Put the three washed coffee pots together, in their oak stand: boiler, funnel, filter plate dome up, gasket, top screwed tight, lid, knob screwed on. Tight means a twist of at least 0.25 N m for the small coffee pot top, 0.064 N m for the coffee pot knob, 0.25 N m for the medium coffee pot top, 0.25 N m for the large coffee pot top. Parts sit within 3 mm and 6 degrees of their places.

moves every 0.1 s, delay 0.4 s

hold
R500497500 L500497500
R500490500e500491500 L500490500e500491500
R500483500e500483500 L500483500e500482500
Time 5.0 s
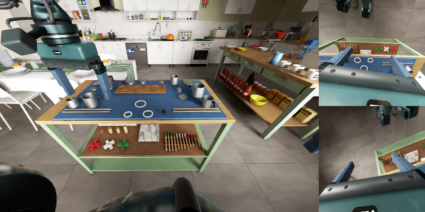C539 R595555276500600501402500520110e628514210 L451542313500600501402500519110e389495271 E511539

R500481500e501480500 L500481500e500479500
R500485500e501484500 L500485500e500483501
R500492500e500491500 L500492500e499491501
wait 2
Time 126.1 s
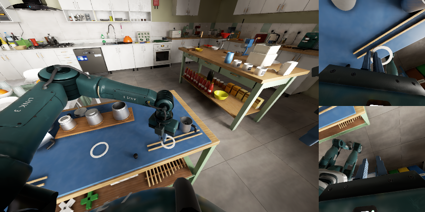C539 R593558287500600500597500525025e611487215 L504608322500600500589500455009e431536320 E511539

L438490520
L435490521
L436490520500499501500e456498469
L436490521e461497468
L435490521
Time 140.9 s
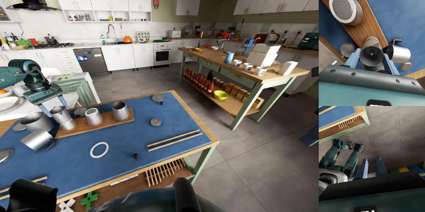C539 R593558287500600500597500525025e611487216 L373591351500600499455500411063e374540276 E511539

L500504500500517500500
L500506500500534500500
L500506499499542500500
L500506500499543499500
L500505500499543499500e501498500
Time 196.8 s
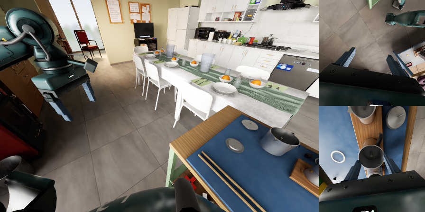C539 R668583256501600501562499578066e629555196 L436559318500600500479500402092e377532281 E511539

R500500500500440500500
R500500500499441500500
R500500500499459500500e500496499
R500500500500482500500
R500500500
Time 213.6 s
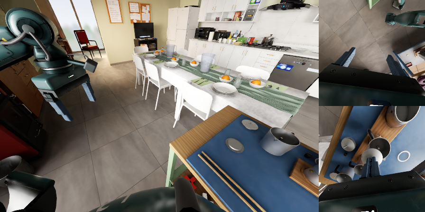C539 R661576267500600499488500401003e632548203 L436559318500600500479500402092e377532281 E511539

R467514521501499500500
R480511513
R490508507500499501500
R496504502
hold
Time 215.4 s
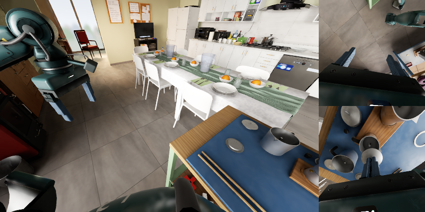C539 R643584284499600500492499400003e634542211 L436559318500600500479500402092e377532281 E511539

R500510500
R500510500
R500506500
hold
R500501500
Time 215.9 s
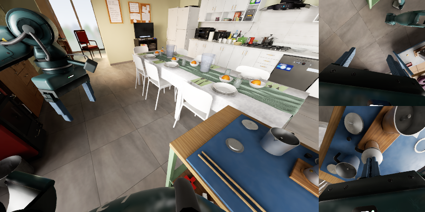C539 R649586284500600500492500400003e634542211 L436559318500600500479500402092e377532281 E511539

hold
R500501500500500500513
hold
hold
hold
R500498500
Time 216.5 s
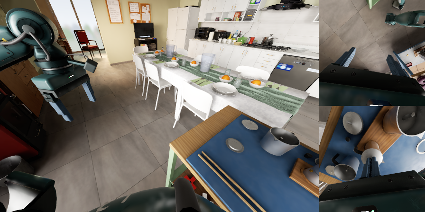C539 R649589284500600500492500400003e634542211 L436559318500600500479500402092e377532281 E511539

R500492500
R500484501500499500500
R502480503500494500500
R505481505500488500518
R509488511500478500500
R512495516500468500500
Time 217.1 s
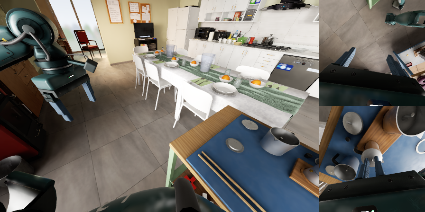C539 R649588284500600500492499400016e633542211 L436559318500600500479500402092e377532281 E511539

R515501520500460500500
R518504522501454500500e498478523
R519507523501452500500
R519507523501452500500
R518509522501453500500e494484531
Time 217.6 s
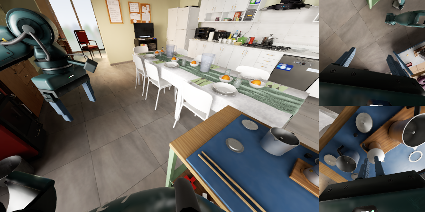C539 R653580290500600499530499405018e634535219 L436559318500600500479500402092e377532281 E511539

R517509521501456500500e493488530
R514510517501464500500e493492526
R510516512501473500500e494495521
R507529507501483499500e496499516
R503541504501492499500e498504513
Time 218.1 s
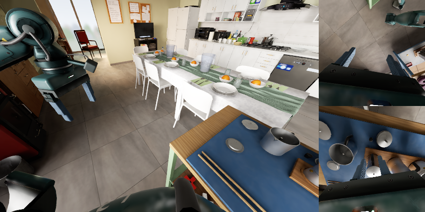C539 R662583300499600499589500454034e632527232 L436559318500600500479500402092e377532281 E511539

R501546501500497500500e498508512
R500543500e497507514
R500530500e498506511
R500516500e498502506
R500507500
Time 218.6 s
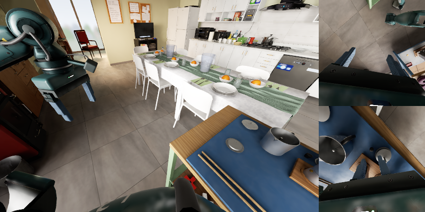C539 R667596306500600500600500496034e629525243 L436559318500600500479500402092e377532281 E511539

R500502500
hold
hold
hold
hold
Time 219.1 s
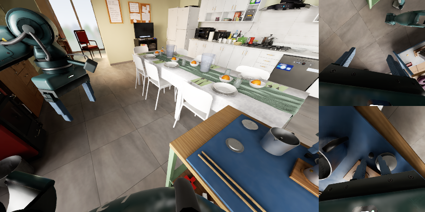C539 R667609306500600500600500497034e628528248 L436559318500600500479500402092e377532281 E511539

hold
R499505500
R499512500
R499517500e498504507
R499519500e494499513
R499515500e492495516
R500509499500501500500e493495513
R501504499e496498508
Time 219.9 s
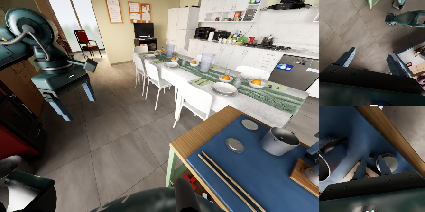C539 R667613306500600500600500497034e628529250 L436559318500600500479500402092e377532281 E511539

Re498499503
hold
R500500501500500500466
R500500500
hold
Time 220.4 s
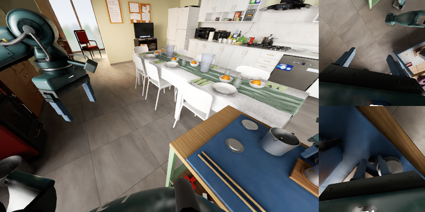C539 R667618306500600500600500496034e625527255 L436559318500600500479500402092e377532281 E511539

hold
hold
hold
hold
hold
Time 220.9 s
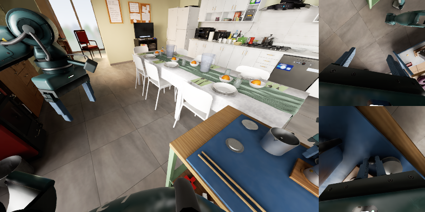C539 R667618306500600500600500496018e625527255 L436559318500600500479500402092e377532281 E511539

R500492500
R500482500
R499466500
R499452500500499500500
R499442500500497501500
R498443497500495501500
R494454491500488500500
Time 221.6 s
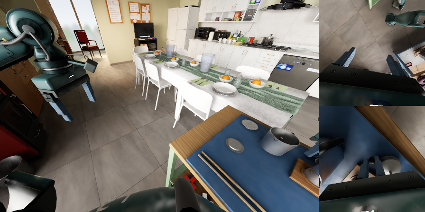C539 R667615306500600500600500496018e625525254 L436559318500600500479500402092e377532281 E511539

R488469485499479500500
R483480478500468500500
R479485473500459500500
R477488469500454501500
R477490469500454501500
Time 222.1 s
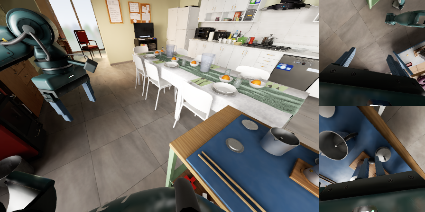C539 R665586304500600500600500509018e624509243 L436559318500600500479500402092e377532281 E511539

R480496473500460501500
R483501478500468500500
R489506486500479500500
R494507493500489500500
R497505497499495501500
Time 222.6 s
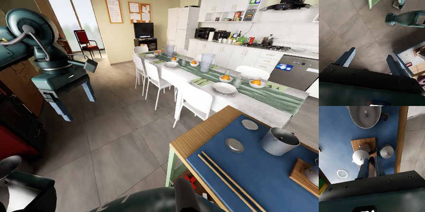C539 R655579290500600500572500570018e626507223 L436559318500600500479500402092e377532281 E511539

R499502499
R500500500500500500500
hold
hold
hold
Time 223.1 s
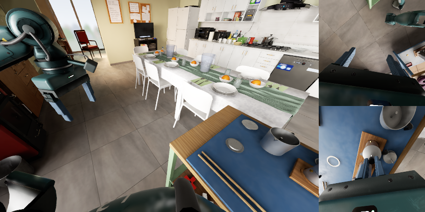C539 R650581283500600500543500590018e626509214 L436559318500600500479500402092e377532281 E511539

hold
R500501500
R500503501
R500505501
R500507501
R500509500
R500510500
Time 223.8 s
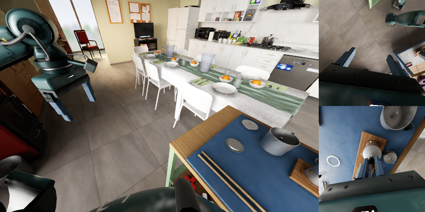C539 R650582284500600500543500590018e627509214 L436559318500600500479500402092e377532281 E511539

R500507500
hold
hold
R500503499500524500500e496491504
R500504499499548500500
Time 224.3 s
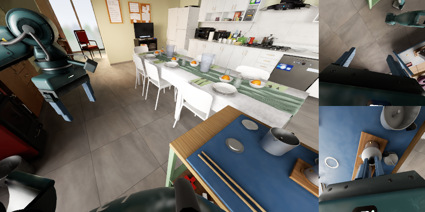C539 R650586284500600500543500590018e627511215 L436559318500600500479500402092e377532281 E511539

R500505499499558500500
R499505499499559500500
R499505499499558500500
R499505499498559501500e490482514
R499505499498559501500e488482516
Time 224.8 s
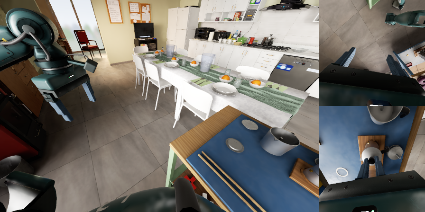C539 R650586284500600500577500563018e626508217 L436559318500600500479500402092e377532281 E511539

R499505499498560501500e488483517
R499505499499560500500e487484517
R499505499499559500500
R499505499498559501500e493493512
R499505499498558501500e499499505
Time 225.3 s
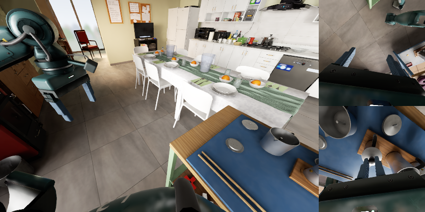C539 R650585284501600500593500463018e621498223 L436559318500600500479500402092e377532281 E511539

R499505500499559501500e501501502
R499505500499559500500e501502502
R499505500498559500500e501502502
R499505500498559501500e502502502
R500505500499560501500e501502503
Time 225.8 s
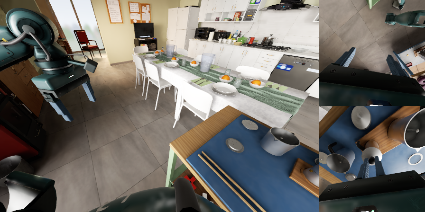C539 R650586284501600500512500401018e616493229 L436559318500600500479500402092e377532281 E511539

R500505500499560501500e501502503
R500505500498559501500e500501505
R500505499498555501500e496497510
R500505499499536500500
hold
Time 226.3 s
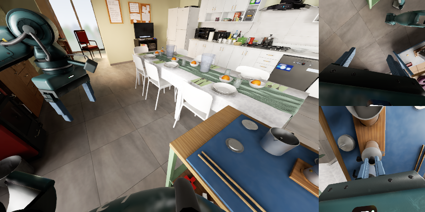C539 R650586285501600500413501451018e616493229 L436559318500600500479500402092e377532281 E511539

hold
hold
R501501500500500500500
hold
hold
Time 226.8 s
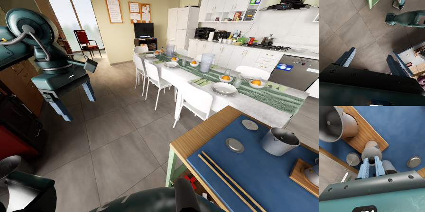C539 R650586285501600500400501501018e614491232 L436559318500600500479500402092e377532281 E511539

hold
R500500500
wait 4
R500502500500477501510
R500504500500454501509
R500504500501444501500
R500501500501443500500
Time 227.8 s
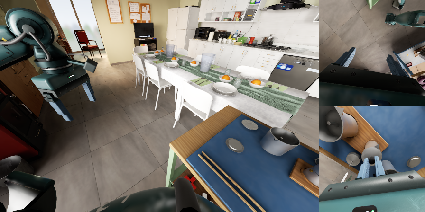C539 R650586284501600500400501501018e614491232 L436559318500600500479500402092e377532281 E511539

R499499501501443500500
R499500500501443500500
R500500500501444500500
R500500500501443500500
R500499500501443500500
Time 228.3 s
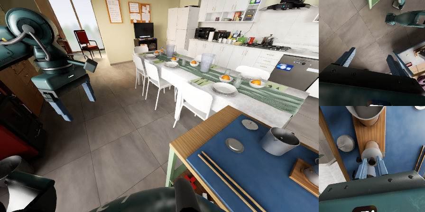C539 R650587284500600500433500426027e619497225 L436559318500600500479500402092e377532281 E511539

R500500500501444500500
R500500501501444500500
R500500500501444500500
R500499500501443500500
R500500500501442500500
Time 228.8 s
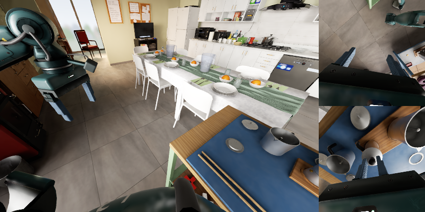C539 R650586284500600500530500405027e625506218 L436559318500600500479500402092e377532281 E511539

R500500500501444500500
R500500500501443500500
R500499500500444500500
R500500500500443500500
R500500500501443500500
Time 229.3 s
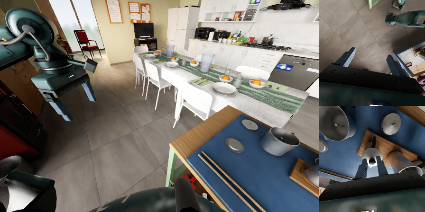C539 R650586284500600500598500478027e628514214 L436559318500600500479500402092e377532281 E511539

R500500500501443500500
R500500500500443500500
R500499500500443500500
R500500500500443500500
R500500500501443500500
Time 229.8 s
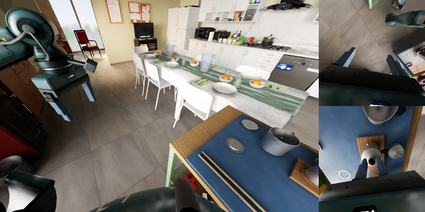C539 R650586284500600500568500573027e631521212 L436559318500600500479500402092e377532281 E511539

R500500500501444501500
R500499500500447500473
R501500500500462500500
hold
R500501499500518500500
